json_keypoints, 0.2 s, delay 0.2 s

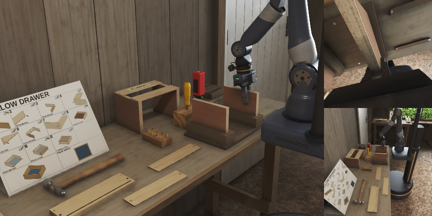R 298 29 121, -18 0 -98, -3 -100 0, 18. Base. Camera -505 1462 714, 63 -69 -36, -75 -66 -3
{"arm": {"points": [319.7, 29.0, 238.7, 298.9, 48.2, 120.5, 297.9, 10.3, 120.6]}, "base": [0.0, 0.0, 0.000]}

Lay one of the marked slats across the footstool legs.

{"arm": {"points": [319.8, 28.6, 235.4, 299.2, 56.7, 117.2, 297.7, 0.9, 117.4]}}
